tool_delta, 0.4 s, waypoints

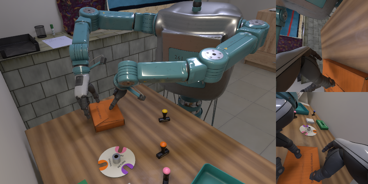R -193 452 614, 26 97 2, -22 8 -97, 54, tips 15 0 124, 15 94 125, 6 43 74. L -115 456 669, -53 85 4, -15 -4 -99, 53, tips 18 -1 125, 15 -94 125, 6 -44 74. Base. Camera 1339, -1 53 85, 100 3 0

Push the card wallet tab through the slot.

R498475470482495488499t500501500i500500500m500500500 L486527470503511467501t496500500i500500500m500500500 B500500500
